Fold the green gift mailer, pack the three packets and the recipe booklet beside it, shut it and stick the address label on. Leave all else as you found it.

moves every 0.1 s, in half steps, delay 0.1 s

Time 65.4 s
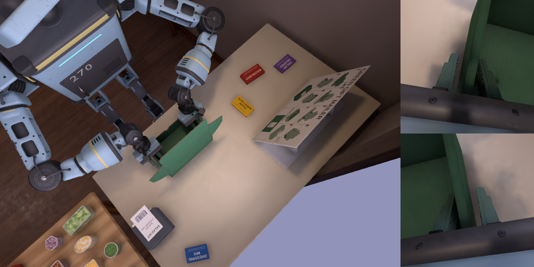C571 R434757301533587464426500433029e352694281 L478757341532588464426500433029e493692429

R494436508523500521500e509454487 L495430506523500521500
R489442512525498522507e508462488 L490438515527500523512
R486448509522492523500 L500446522525502522500
R482458504520482522515 L514458534521502520526
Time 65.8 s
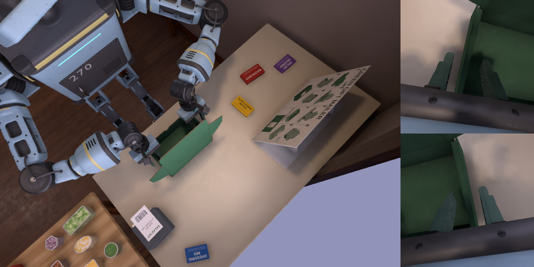C571 R433744303521595477426500432036e354685278 L477743342521595477426500433041e496682426

R479470498515468519500 L535472550517500515500
R472484493510454516521 L557486561512502511531
R471494487506442514500 L571502563509502509500
R468500484504438513520 L579512561508502506508
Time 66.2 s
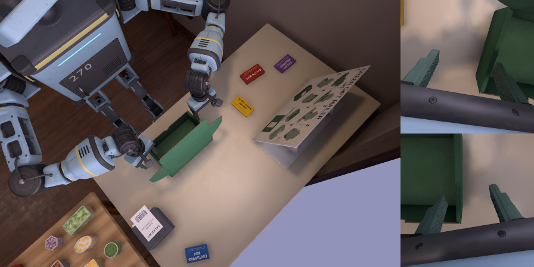C571 R427736302510599492449498414071e352679275 L487736354508599490425500434086e498676433

R463500481503438511500 L584520555508502506500e501488546
R457496478503442511505 L587526545506502505500e500490531
R449490476503448511500 L590530540507502504500e499496520
R442486477503456508500 L590534540507502504500
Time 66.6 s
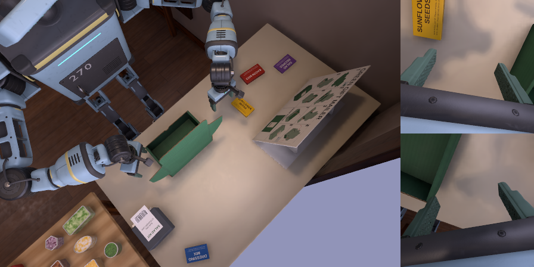C571 R419735297505600498493498400090e345675272 L505740365503600495424500435090e499674444

R435482478504462506500 L590534540506502505500
R437480479504468506500 L585530537504502505500
R460488486502480505500 L552518522504502502500
L517508506
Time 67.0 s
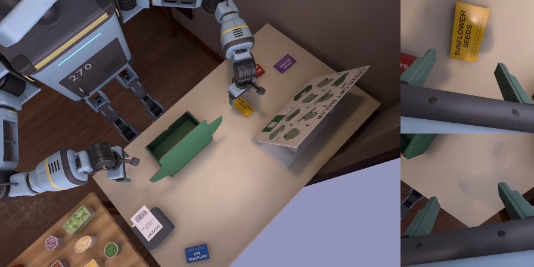C571 R406730292500600500520500402090e333671269 L524746373499600500423499436090e498675445

hold
hold
L497502501
hold
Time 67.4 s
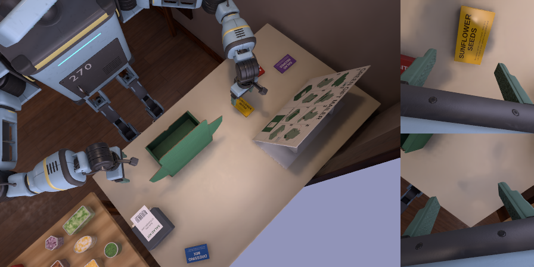C571 R405730292500600500521500402090e332671269 L525747373499600500423500436090e498675444

L501518494500496500496
L506546483501492498500
L509564478501494498500
L507566481500496500500
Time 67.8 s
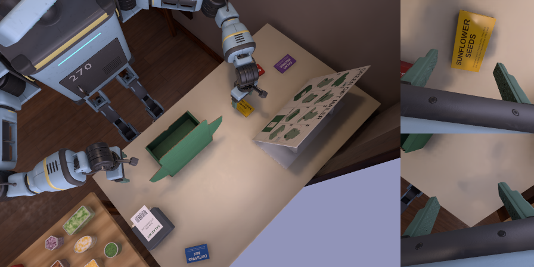C571 R405730292500600500521500402090e332671269 L525751371500600500425500434086e498677441

L505552491
L501532498
L500514500
L500506500
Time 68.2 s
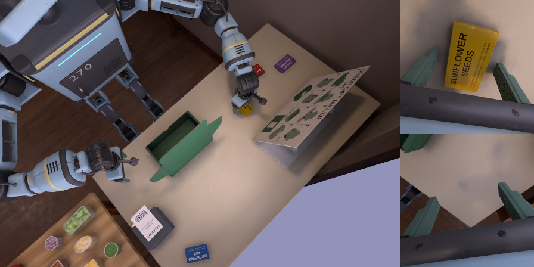C571 R405730292500600500521500402090e332671269 L527762369500600500426500433086e496683436

hold
hold
L500500500500500500460
L500500500500500500460e503492499
L500500500500500500460
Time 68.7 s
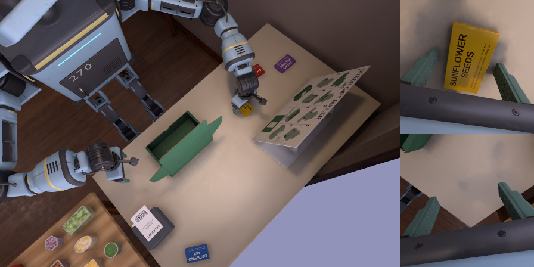C571 R405731292500600500521500402090e332671269 L527763369500600500426500433081e496683436

L500500500500500500473
hold
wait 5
L499500502
hold
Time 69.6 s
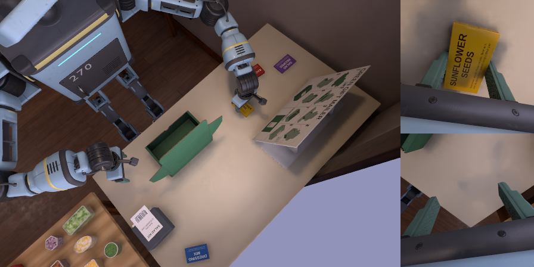C571 R405731292500600500521500402090e332671269 L527763369500600500426500433055e497682436

hold
hold
L495460497500506500500
L487424495500516500500
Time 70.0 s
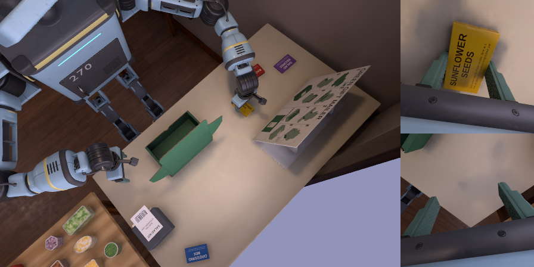C571 R405731292500600500521500402090e332671269 L526762369500600500425500433055e497682436

L464428491500538500500
L439454487500560500500
L430464484500572500500
L429466486500574500500e504480505
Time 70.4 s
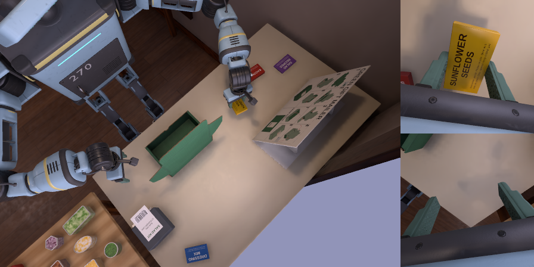C571 R405731292500600500521501402090e332671269 L517748367501600500407501463055e498677440

L427468485500574500500
L428468483500574500500
L426470482502574501500
L428470479501570503500
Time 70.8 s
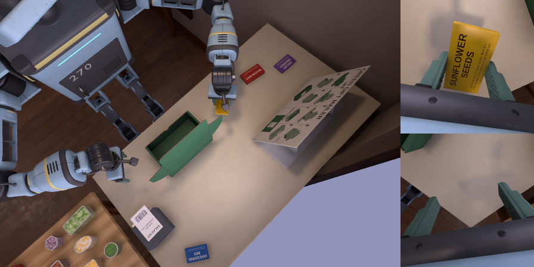C571 R405731292500600500521500402090e332671269 L503742364501600500401501512055e499673441

L426476469499558502500
L425484457500546500500e500496453
L423490445500534500500e496500433
Re501492498 L423496436500524500500e490506423
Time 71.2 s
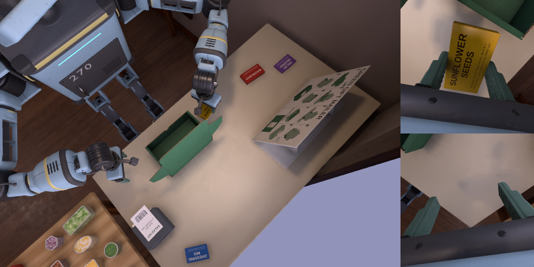C571 R405731292500600500521500402090e332671269 L484736356501600500418501558055e499672433

L423500431499518502500
L424498429499516502500
L421500430500516500500
L421502430500514500500
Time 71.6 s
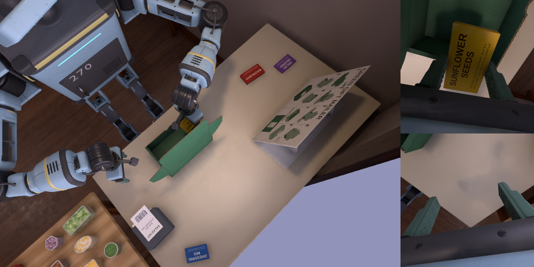C571 R405731292499600500521500402090e332670269 L467736340500600500428500569055e496674415

L420508432500510500500
L427514437e460508425
L457510462
L486502488
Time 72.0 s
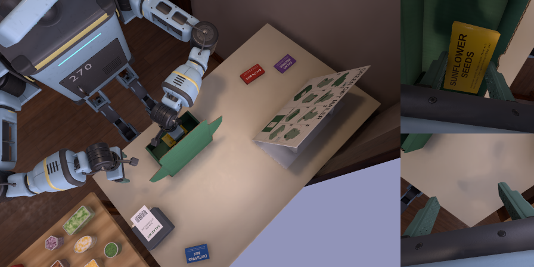C571 R405731292500600500521501402090e332670269 L451738326501600500432500573055e487677397

hold
hold
hold
hold
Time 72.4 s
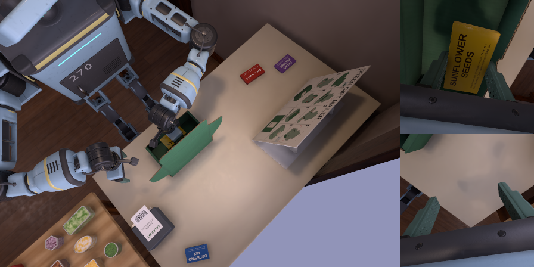C571 R405731292500600500521500402090e332670269 L451738326501600500432501573055e486677395

L505528496
L510558494500502500500
L510570494
L510568494
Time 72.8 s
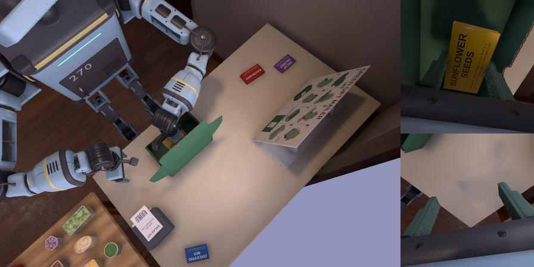C571 R405731292500600500521500402090e332670269 L452746325500600500433500574055e485680395

L510568494
L509564496
L506540496
L503516499
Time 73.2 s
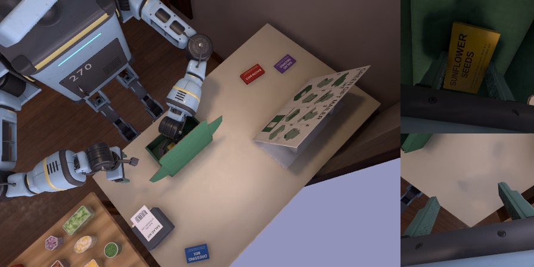C571 R405731292500600500521500402090e332670269 L454761324500600500433500574055e482688394

L500504500
L499504502500500500516
L500502500
hold
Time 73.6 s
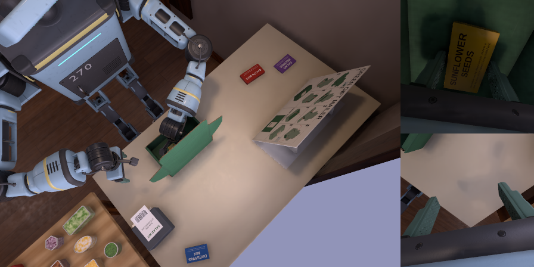C571 R405731292500600500521500402090e332670269 L454762324500600500433500574070e481689394

hold
L500492500
L501454503e514472503
L502414505e524452506
L508402511e528450512
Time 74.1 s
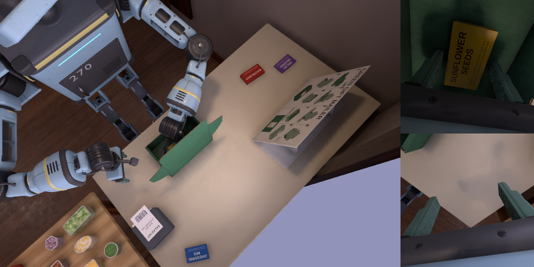C571 R405731292500600500521501402090e332670269 L454758324500600500433500574071e482686395

L517414520500502500505e527456521
L534436534
L550458546500502500505
L565482562
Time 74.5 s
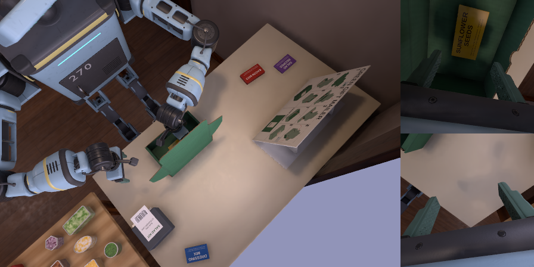C571 R405731292500600500521500402090e332670269 L457740327501600499433501574076e489677400

L574492570500502500506
L580498573
L580500573502502501503e526484585
L577502573502504501500e520482584
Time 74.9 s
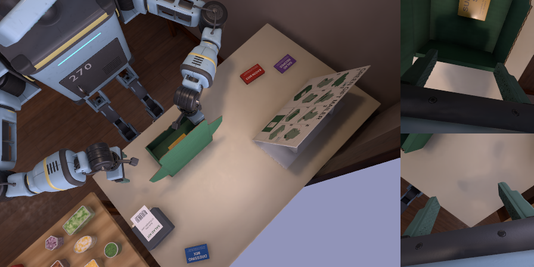C571 R405731292500600500521501402090e332670269 L474736343500600499434501575087e496674418

L576504575e512486585
L576506575501502498500
L578512576501504498500
L576512575
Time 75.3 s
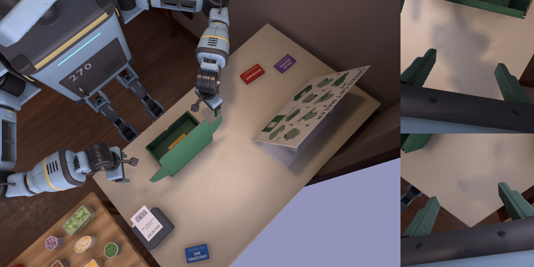C571 R405731292500600500521500402090e332670269 L491737360500600500436500577090e499671436

L575512577500502500500
L574514579500504500500
L575514577
L575512577501504498500e490486554
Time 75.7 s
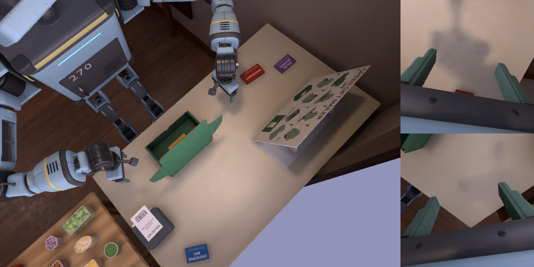C571 R405731292500600500521500402090e332670269 L507740377500600500438500579090e498670453

L575512577e490486546
L575512577501504498500e490490542
L574512574
L573514576500502500500
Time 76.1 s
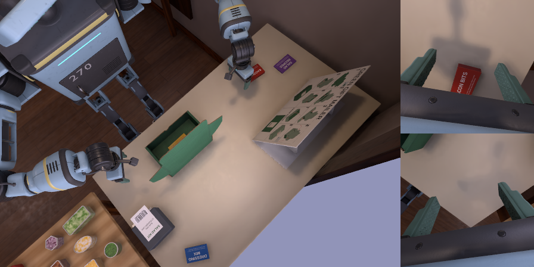C571 R405731292500600500521500402090e332670269 L522742392500600500440500580090e496667463

L575510577498504499500
L575512577501504498500
L570512570
L542508544500502500500
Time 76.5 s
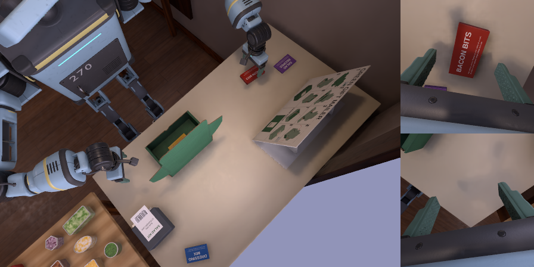C571 R405731292500600500521500402090e332670269 L541746411500600500442500582090e494667468

hold
L500500500
hold
L496506498501500498496
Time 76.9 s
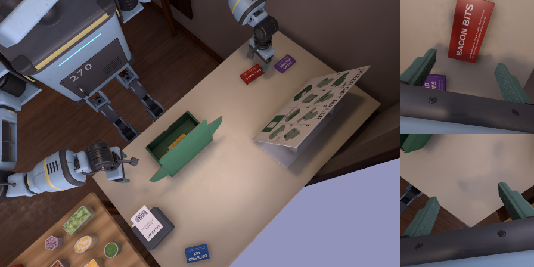C571 R405731292500600500521500402090e332670269 L546747416500600499443500582090e494668469

L487528486
L476552476500502500500
L476564476e506518476
L483560485
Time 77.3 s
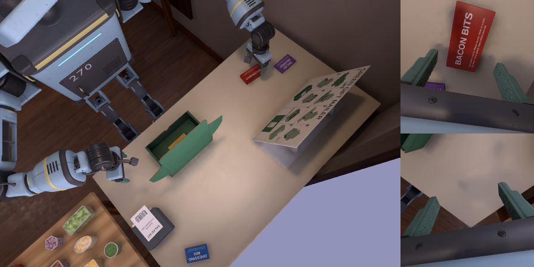C571 R405731292500600500521500402090e332670269 L543753414500600500444500583086e494670467

L493540492
L496524498
L500508500
hold
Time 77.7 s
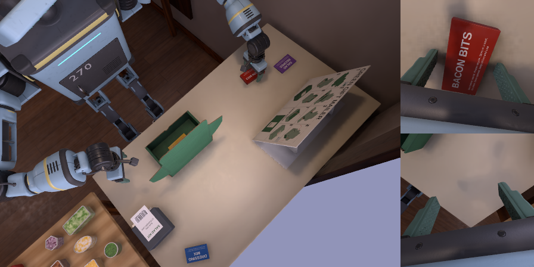C571 R405731292500600500521501402090e332670269 L541762411500600500444500583086e495673464

hold
L500500500500500500460
L500500500500500500460
L500500500500500500463
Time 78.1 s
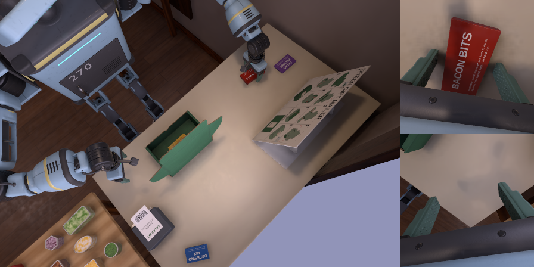C571 R405731292500600500521500402090e332670269 L541763411500600500444501583077e495673464

hold
hold
hold
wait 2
L496462495
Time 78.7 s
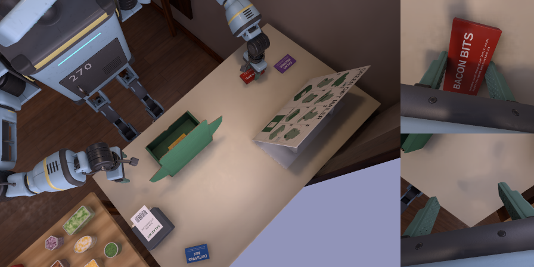C571 R405731292500600500521500402090e332670269 L541763411500600500444501583056e495673464

L488428485
L466434462500498500500
L443462441501496503500
L433476429
